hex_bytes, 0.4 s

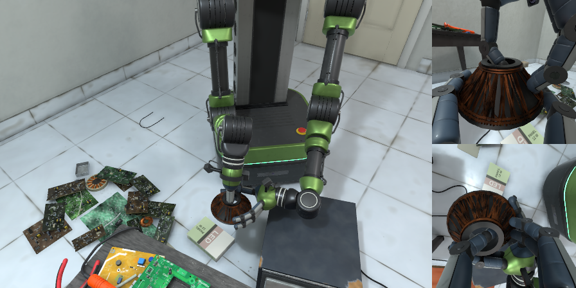R 33 715 576, 4 98 18, 24 -18 95, 15, tips 0 -15 145, 12 17 146, -12 17 145. L 25 743 552, -96 2 -27, -27 7 96, 115, tips 0 65 148, 12 -63 149, -12 -71 147. Camera 1063, -2 66 75, 100 3 0

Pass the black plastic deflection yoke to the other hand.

7FF822810800800800DFB8006988B680093887E8008EE857800800800800800800360800800800800800800800800800
